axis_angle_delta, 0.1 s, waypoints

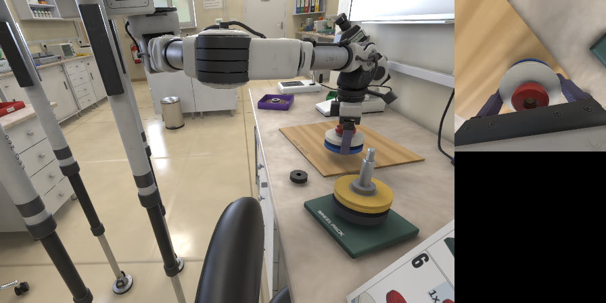R 668 -296 823, 0 0 -100, -64 -77 0, 99. Base. Camera 176 -765 1140, 26 84 -47, 94 -34 -8

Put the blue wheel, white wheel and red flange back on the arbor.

position: -0.8 -1.1 7.3; rotation: -0.38 0.90 -0.21 0.2; gripper: 8.9
base: 0.0 0.0 0.0
